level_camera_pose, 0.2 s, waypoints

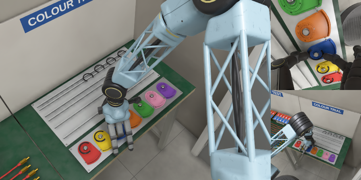R -33 941 491, -4 100 -2, 33 -1 -94, 42, tips 0 -34 158, 30 118 162, 0 32 160, -30 119 161. Camera 951, 5 81 58, 100 -6 0
R492735373496600498533499406042t500500500i500500500m500500500r500500500

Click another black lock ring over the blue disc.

R492735373496600498534499406049t500497500i500504497m500502500r500503498
